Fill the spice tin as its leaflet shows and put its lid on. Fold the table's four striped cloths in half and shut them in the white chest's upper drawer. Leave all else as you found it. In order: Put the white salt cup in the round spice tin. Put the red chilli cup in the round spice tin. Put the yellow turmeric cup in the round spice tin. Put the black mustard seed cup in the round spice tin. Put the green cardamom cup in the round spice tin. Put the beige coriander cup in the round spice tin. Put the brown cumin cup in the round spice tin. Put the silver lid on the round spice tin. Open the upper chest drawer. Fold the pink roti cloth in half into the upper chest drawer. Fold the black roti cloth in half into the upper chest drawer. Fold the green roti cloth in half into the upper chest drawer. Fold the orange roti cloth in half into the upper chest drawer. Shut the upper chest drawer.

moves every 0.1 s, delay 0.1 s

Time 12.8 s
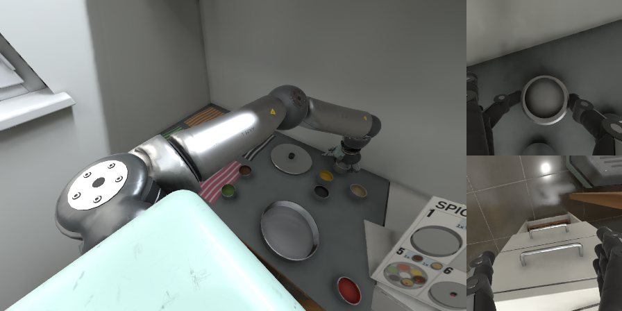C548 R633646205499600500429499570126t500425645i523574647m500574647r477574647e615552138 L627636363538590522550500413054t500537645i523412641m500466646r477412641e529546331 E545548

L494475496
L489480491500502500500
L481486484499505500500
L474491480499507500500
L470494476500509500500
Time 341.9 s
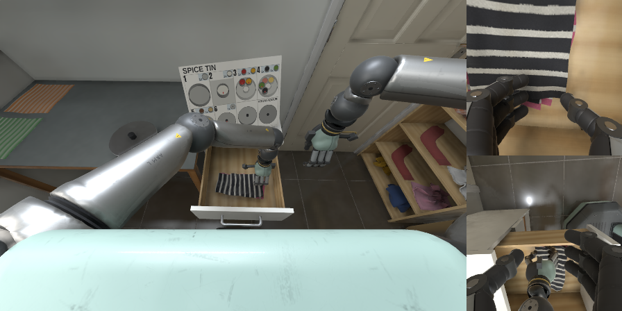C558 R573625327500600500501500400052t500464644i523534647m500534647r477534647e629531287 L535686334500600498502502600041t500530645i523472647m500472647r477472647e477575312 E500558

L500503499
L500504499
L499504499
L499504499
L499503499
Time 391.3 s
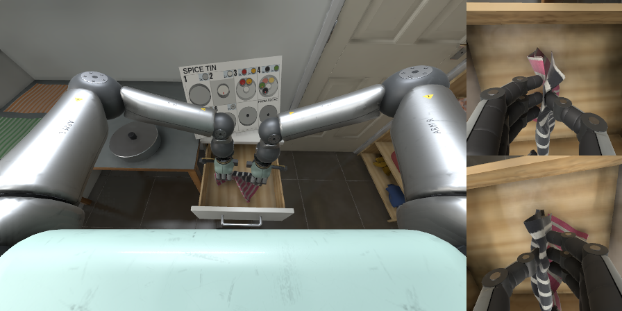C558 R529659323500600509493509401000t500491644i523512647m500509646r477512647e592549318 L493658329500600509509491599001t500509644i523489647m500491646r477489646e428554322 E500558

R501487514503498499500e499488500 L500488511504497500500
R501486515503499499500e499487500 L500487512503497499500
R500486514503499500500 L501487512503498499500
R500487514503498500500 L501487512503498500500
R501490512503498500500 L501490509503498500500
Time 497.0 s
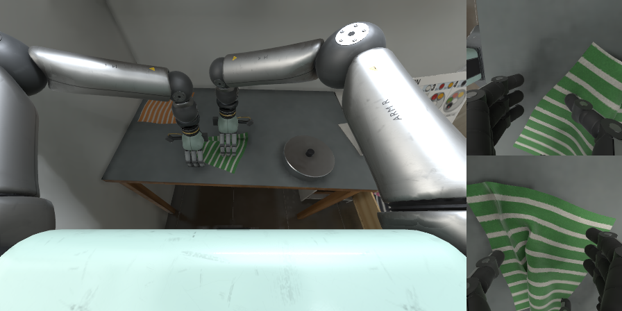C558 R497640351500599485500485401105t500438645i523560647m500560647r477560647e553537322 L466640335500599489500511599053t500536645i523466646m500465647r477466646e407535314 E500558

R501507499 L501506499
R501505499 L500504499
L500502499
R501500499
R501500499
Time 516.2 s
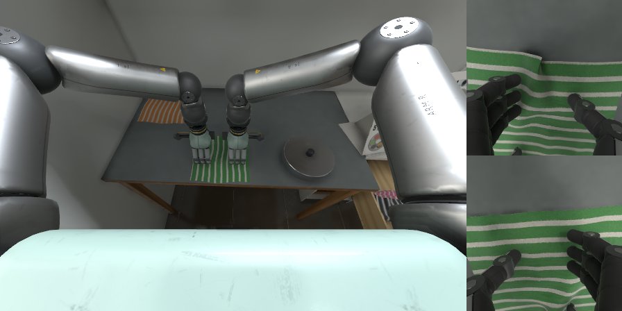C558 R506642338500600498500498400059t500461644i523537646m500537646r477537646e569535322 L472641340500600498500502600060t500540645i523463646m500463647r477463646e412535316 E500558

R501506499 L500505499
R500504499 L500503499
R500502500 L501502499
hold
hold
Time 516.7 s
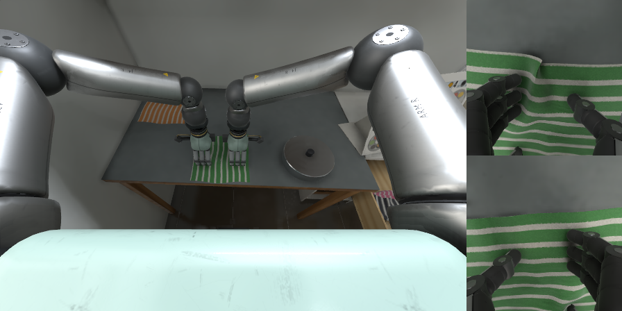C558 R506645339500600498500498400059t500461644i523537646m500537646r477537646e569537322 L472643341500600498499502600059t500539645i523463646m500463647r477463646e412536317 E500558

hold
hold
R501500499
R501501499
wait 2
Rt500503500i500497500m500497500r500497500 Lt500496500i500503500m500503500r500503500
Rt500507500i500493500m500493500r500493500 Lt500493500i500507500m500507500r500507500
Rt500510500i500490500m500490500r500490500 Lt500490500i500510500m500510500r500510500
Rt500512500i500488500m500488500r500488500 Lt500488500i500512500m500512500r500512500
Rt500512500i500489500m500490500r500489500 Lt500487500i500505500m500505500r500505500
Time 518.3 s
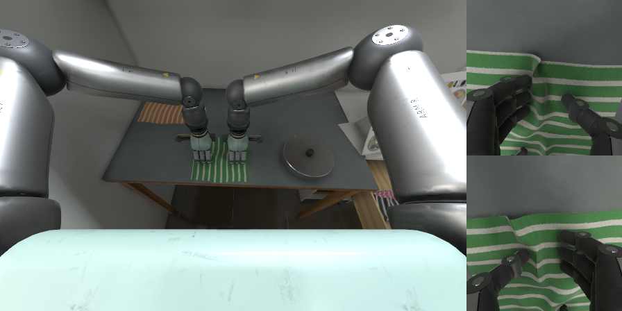C558 R506645338500600497500497400031t500475644i523527646m500523646r477527646e568537323 L472643341500600499500501600036t500530645i523476646m500476646r477476646e412536317 E500558

Ri500496500 Li500502500
Rt500502500i500496500m500499500r500496500 Li500503500m500502500r500502500
Lt500497500m500502500r500502500
Rt500502500i500495500m500499500 Lt500497500m500502500r500502500
Rm500498500r500496499 Lt500497500i500502500m500502500r500502500
Lt500497500i500502500m500502500r500502500
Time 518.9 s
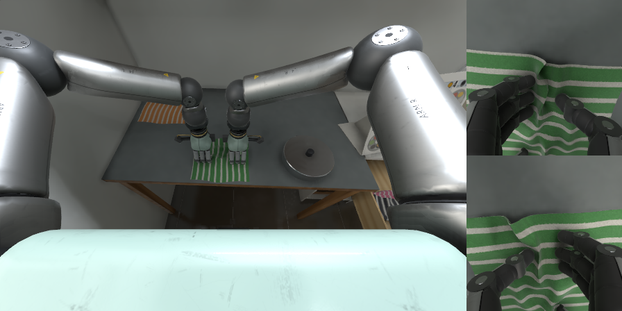C558 R506645338500600497500497400024t500479643i523526646m500521645r477524646e568537323 L472644341500600498500502600024t500522643i523480646m500481646r477480646e412537317 E500558

Rt500501500i500495499r500496500 Li500502500m500502500r500502500
Rt500501500i500494499m500499500 Lt500499500
Rt500502500
Rm500499500 L500500499501500500500t500501501
Rr500498500 Lm500500501r500500501
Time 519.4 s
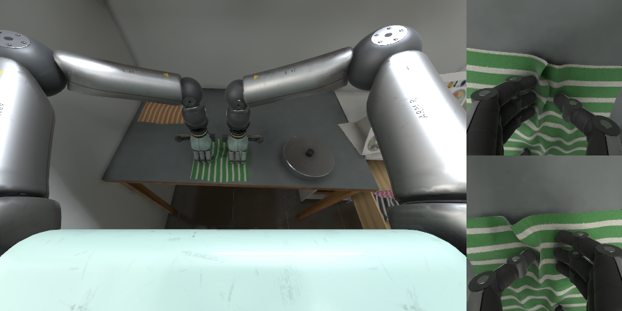C558 R506645338500600497500497400021t500481643i523522646m500519645r477522646e568537323 L472644341500600499500501600022t500521644i523482646m500483646r477482646e412537317 E500558

Li500500501
Rt500499501m500500501r500498500 Lt500501501
R500501500501500500500t500498501
Rr500499500 Li500501500
Rt500498501i500500501 Lr500501500
Lm500501500
R500501499t500501500i500499500m500499500r500497500 L500500499t500498499i500502499m500502499r500502499
R500501498t500503500i500497500m500497500r500496500 L500500498t500495499i500504499m500504499r500503499
R500501497 L500500496r500503499
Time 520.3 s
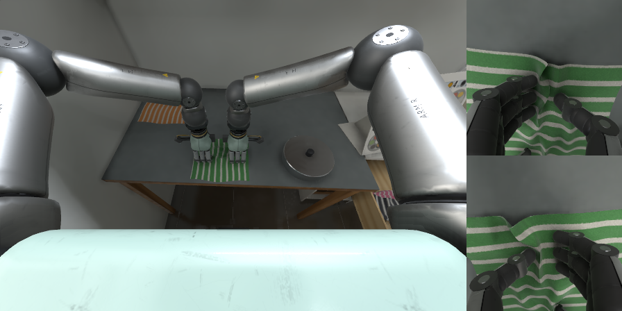C558 R506645338500600498500498400020t500480644i523519646m500518646r477521646e569537323 L472643341500600499500501600019t500521644i523484646m500484646r477483646e412536316 E500558

R501501495r500496500 L501500495499500500500
R501501495t500504499i500498499m500497499r500496499 L501500495t500496499i500502500m500502500r500502500
R500501494499500500500i500498500 L500500494r500502500
R500501494t500504499m500498500r500497500 L500500494t500497499
R500501493 L500500495t500497500i500502500m500502500r500502500
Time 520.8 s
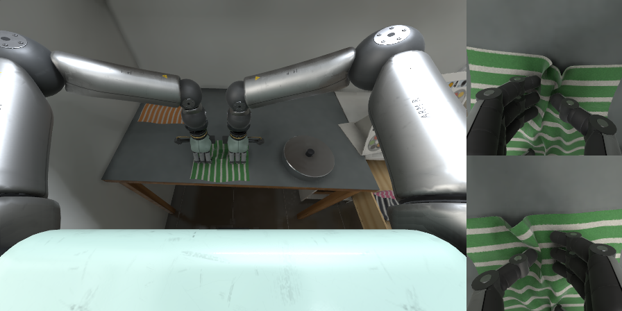C558 R506645336500600498500498400015t500483644i523516646m500515645r477516645e569537322 L472644338500600498500502600012t500517643i523487646m500487646r477487646e411537316 E500558

R501501493i500499500 L500499495
R501501494499500500500t500503499i500499500m500499500r500499500 L500499495499500500500
R501501494t500503499i500499500m500499500r500499500 L500500495t500497500i500502500m500502500r500501500
R501501493m500499500 L501500495t500497499r500502500
R501501494499500500500t500503500 L501500494
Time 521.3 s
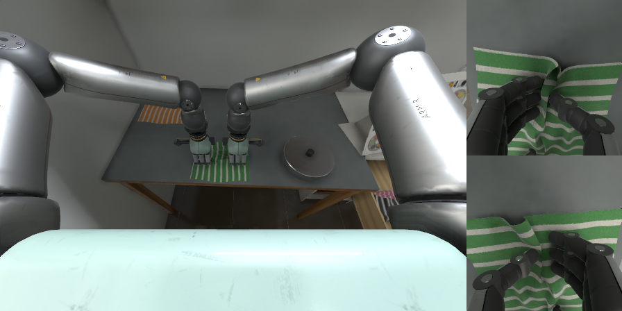C558 R506645334500600497500497400011t500485643i523514645m500513646r477514646e570537322 L472643336500600497500503600009t500515644i523489646m500488646r477489645e411537316 E500558

R500501494t500503500m500499500 L500500495t500496499i500501500m500502499
Ri500500501 Li500501500r500501500
Rr500499500 L500500498
Rt500502499i500499500m500499500 Li500501500m500502500r500501500
Rt500503499 Li500501500
Lr500501500
Rt500502500 Lt500497500i500501500
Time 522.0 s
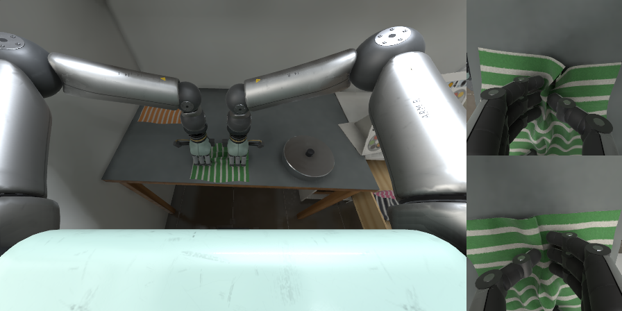C558 R506645333500600496500496400005t500488643i523512645m500511645r477512645e570537322 L472644335500600497500503600005t500513644i523492646m500490646r477491646e410537316 E500558

Lr500501500
Rm500499500 Li500501500m500502500
Ri500499500r500499500 Lt500497499i500502500r500501500
Rt500502500 Lm500503499r500502500
Lt500496499
hold
Rm500498500r500499500 Lm500503499
R501501498 Lt500497499
Lt500499501i500497501r500496501
Rt500502499i500499500 Lt500497500m500504498
Rt500503499
Lt500496499m500504498
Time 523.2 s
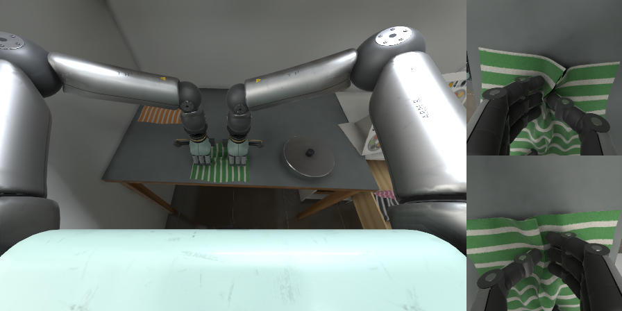C558 R506645333500600496500496400004t500489643i523510645m500510646r477511645e570537322 L472643335500600498500502600001t500511645i523489646m500493645r477489646e410537316 E500558

Lt500495499i500498500m500504498
Rm500498500
hold
Lt500495499
Rr500499500
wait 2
Rt500501500i500501501m500499500r500501501
R501501500t500489502i500512502m500511502r500512502
Rt500471503i500529502m500528502r500529502
R501501500t500462502i500536501m500535501r500535501
R501502500t500464500i500532500m500533500r500532500
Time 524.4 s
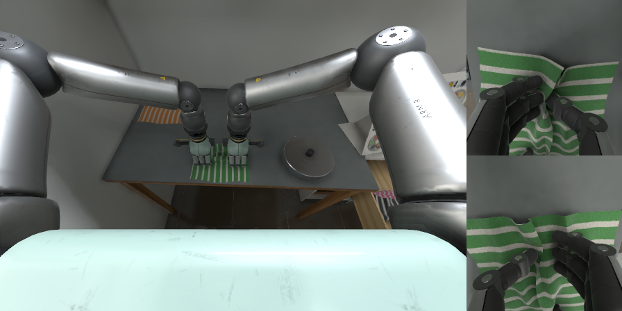C558 R506644333500600496500496400038t500474645i523531648m500529648r477531648e570537322 L472643335500600498500502600000t500510645i523489646m500492645r477489647e410537316 E500558

Rt500466498i500526497m500528497r500523498
R501503501t500470497i500522497m500521497r500509499
R501502502t500473496i500519497m500506499r500502499
R501502502t500478496i500501500m500502500r500498500
Rt500487497i500493501m500494501
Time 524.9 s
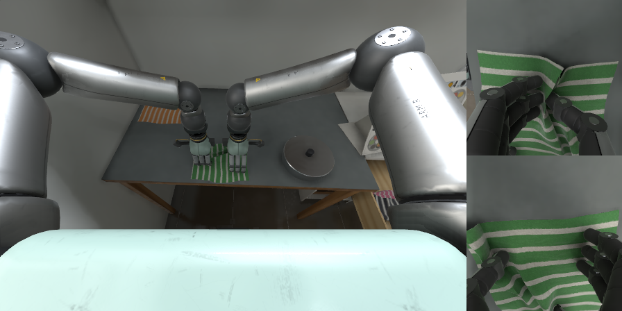C558 R506645334500600496500496400099t500437642i523557645m500554646r477551646e570537322 L472643335500600497500503600000t500510645i523489646m500492645r477489647e410537316 E500558

R500500501t500510502i500492502m500496501r500497500
Rt500525503i500491502m500493501r500493501
R501500501501500500500t500535501i500489501m500489500r500488500
Rt500542496i500484500m500484500r500483500
R501501498m500487500
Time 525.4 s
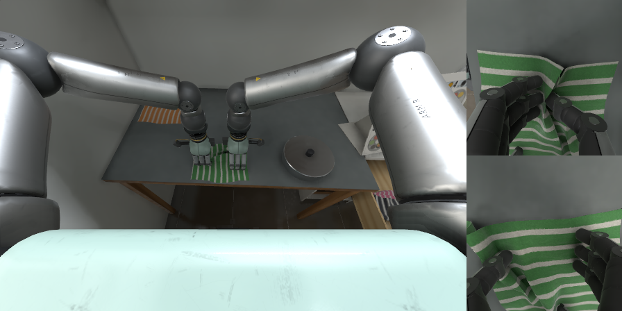C558 R506645335500600498500498400064t500460644i523544647m500542646r477540646e570537322 L472643335500600497500503600000t500510645i523489646m500492645r477489647e410537316 E500558

R500502499t500520497
R500501502t500511498i500486498m500488498r500488498
Rt500502501i500490499m500489499r500490499
R501501501t500499502
R501500501i500497501
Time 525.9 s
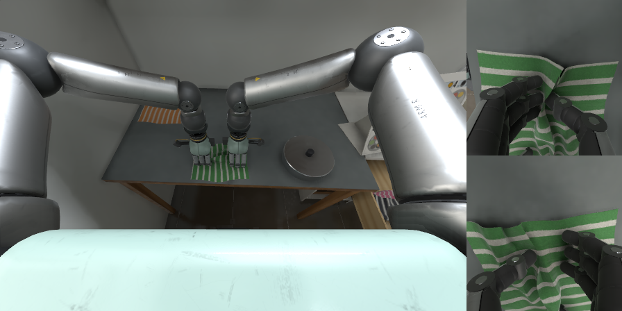C558 R506645335500600496500496400034t500481642i523529645m500533646r477526645e570537323 L472643335500600498500502600000t500510645i523489646m500492645r477489647e410537316 E500558

R500500502t500497502r500499501
R500500502t500497502
R500501501501500500500m500498501
R500501501
R500501502t500497501
Rm500499500
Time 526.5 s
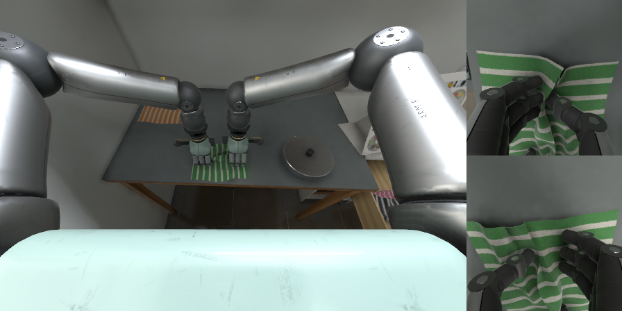C558 R506645336500600497500497400032t500479643i523530646m500528646r477526646e569537323 L472643335500600498500502600000t500510645i523489646m500492645r477489647e410537316 E500558

hold
Rt500497501
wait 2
R501500501
R501498501
R500494500m500499500
R500489499
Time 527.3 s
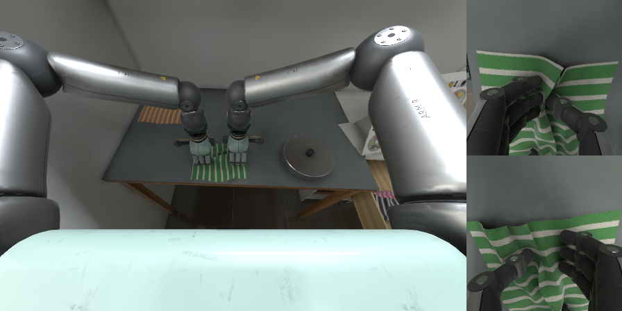C558 R506644337500600497500497400033t500477644i523528646m500528646r477525646e569537322 L472643335500600497500503600000t500510645i523489646m500492645r477489647e410537316 E500558

R500487499t500495501i500499500m500499500r500502500
R500488498t500492500i500502500m500503500r500505500
R500488498t500489500i500506500m500506500r500508500
R500488499t500488500i500509500m500510500r500511500
R500491500t500487500i500511500m500511500r500512500
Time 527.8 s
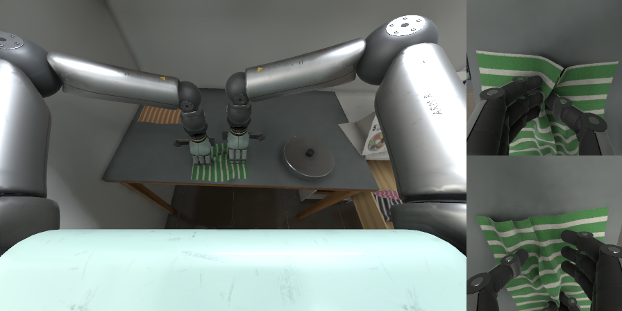C558 R506637337500600497500497400048t500467645i523533646m500532647r477532646e571533322 L472643335500600497500503600000t500510645i523489646m500492645r477489647e410537316 E500558

R501495499t500487500i500512500m500512500r500512500
Rt500487500i500512500m500512500r500512500
Rt500489500i500510500m500510500r500509500
Rt500493500r500506500
hold
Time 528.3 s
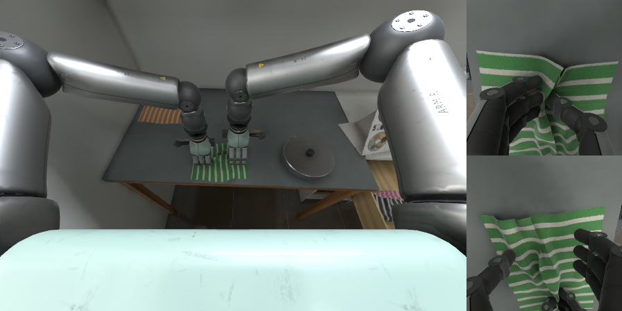C558 R506636337500600497500497400079t500451645i523548647m500548647r477547647e571532321 L472643335500600497500503600000t500510645i523489646m500492645r477489647e410537316 E500558

hold
R500500501
R500500502499500500500
R501500505498500500500
R502501509497500500500
R503502511496500500500
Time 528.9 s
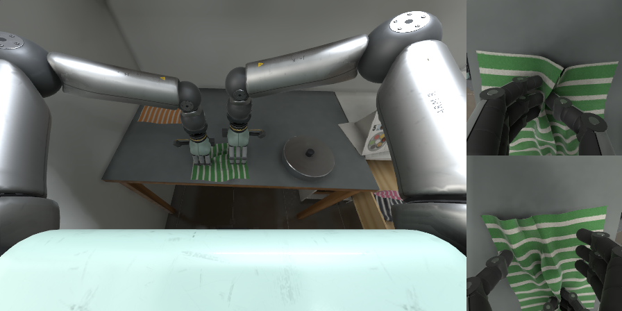C558 R506637339500600495500495400081t500450645i523549647m500549647r477548647e570533322 L472643335500600498500502600000t500510645i523489646m500492645r477489647e410537316 E500558

R503502510496500500500
R502503507497500500500
R501504504
R500506501
R500507500500500500500
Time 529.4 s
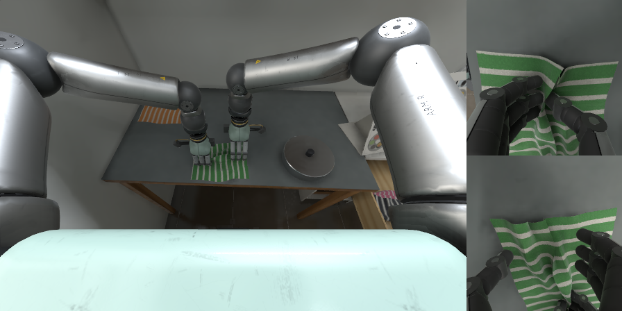C558 R507639343500599490500490401081t500450645i523549647m500549647r477548647e568535322 L472643335500600498500503600000t500510645i523489646m500492645r477489647e410537316 E500558

R500508499
R501508499
R501507499
R500506499
R500504499
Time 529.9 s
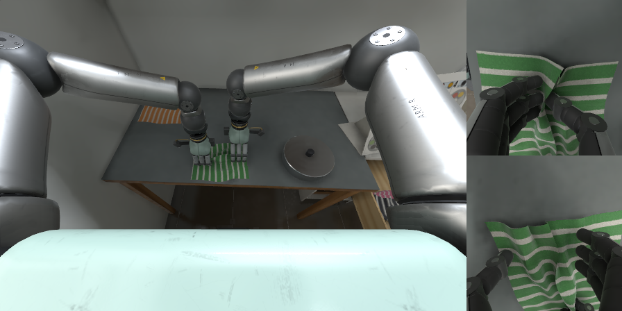C558 R507643343500599489500489401081t500450645i523549647m500549647r477548647e567538323 L472643335500600498500502600000t500510645i523489646m500492645r477489647e410537316 E500558

R500502499
hold
hold
R500501500
Rt500499500
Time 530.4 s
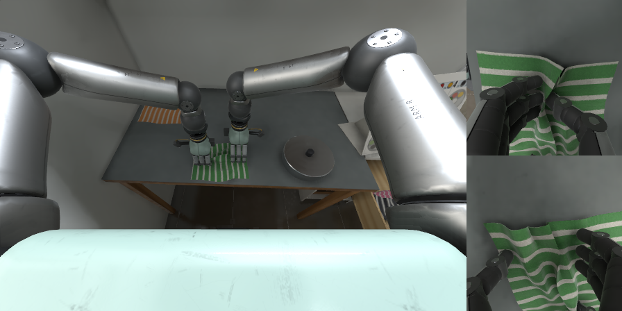C558 R507644343500600490500490400080t500451645i523549647m500549647r477548647e567538323 L472643335500600498500502600000t500510645i523489646m500492645r477489647e410537316 E500558

R500501501
R500501502t500498500
R500501503t500497500
R499501504t500495501
R499501504
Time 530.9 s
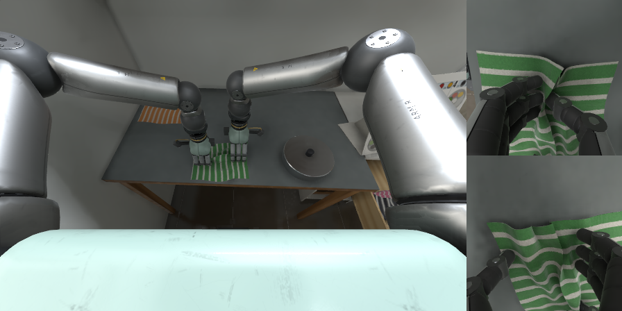C558 R507644345500600490500490400078t500453645i523549647m500549647r477548647e566538323 L472643335500600498500502600000t500510645i523489646m500492645r477489647e410537316 E500558

R499501504t500494501
R499501505t500493500
R499502505t500492500
R500502505
R500502505t500491499
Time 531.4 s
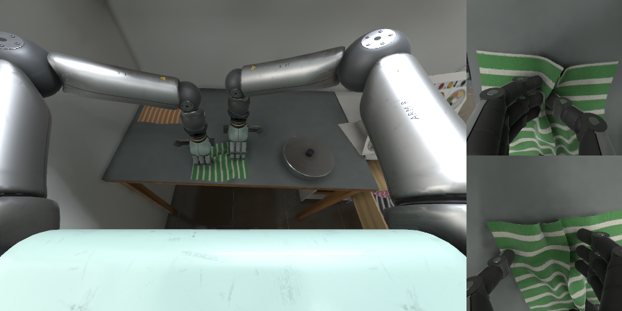C558 R506644348500600490500490400079t500452645i523549647m500549647r477548647e565538323 L472643335500600498500502600000t500510645i523489646m500492645r477489647e410537316 E500558

R499502504
R499502504t500491499
R499501505
R500501505
R500501504
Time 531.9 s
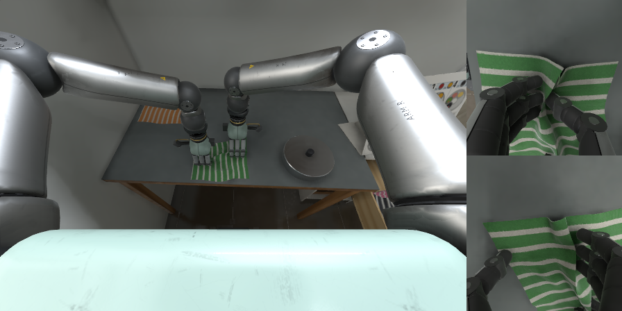C558 R506644350500600490500490400083t500448645i523549647m500549647r477548647e563538323 L472643335500600498500502600000t500510645i523489646m500492645r477489647e410537316 E500558

R500501504
R500501504
R500501504t500496500
R500501504e493499500
R500501505t500497500
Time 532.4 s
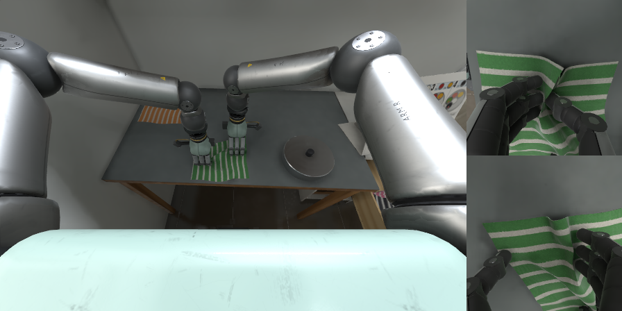C558 R505644353500600490500490400083t500448645i523549647m500549647r477549647e562538323 L472643335500600498500502600000t500510645i523489646m500492645r477489647e410537316 E500558

R499501505
R499501504
R500501504
R500501504t500496500
R500501504t500496500
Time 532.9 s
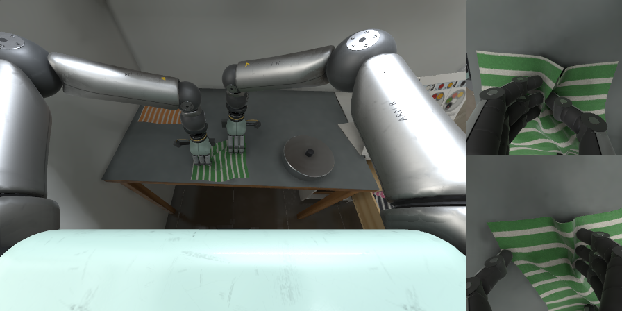C558 R505644355500599490500490401082t500449645i523549647m500549647r477549647e559538323 L472643335500600498500502600000t500510645i523489646m500492645r477489647e410537316 E500558

hold
Rt500497500
R501501499t500499500
Rt500500499
hold
Rt500502500i500498500m500498500r500498500
R501499499t500506500i500495500m500495500r500495500
R501496498500500500500t500509501i500491500m500491500r500491500
R501491497501500500500t500512500i500489500m500489500r500489500
